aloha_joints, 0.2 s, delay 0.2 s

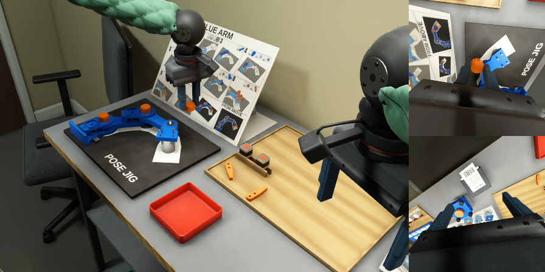R joints 112 71 -86 131 -69 103 -99, 525 -331 299, 0 0 -100, 32 95 0, 110. L joints 121 46 -125 110 106 -72 135, 740 241 141, 1 0 -100, -98 18 -1, 30. Torso joints 607. Base. Camera 161 -435 663, 56 59 -58, 73 -68 1
[2.108, 0.809, -2.175, 1.915, 1.845, -1.263, 2.348, 0.27, 1.947, 1.246, -1.507, 2.293, -1.203, 1.799, -1.727, 1.00, 0.607, 0.000, 0.000, 0.000]

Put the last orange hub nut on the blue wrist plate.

[2.092, 0.919, -2.167, 1.988, 1.790, -1.298, 2.612, 0.00, 1.945, 1.245, -1.509, 2.291, -1.206, 1.798, -1.729, 1.00, 0.608, 0.000, 0.000, 0.000]
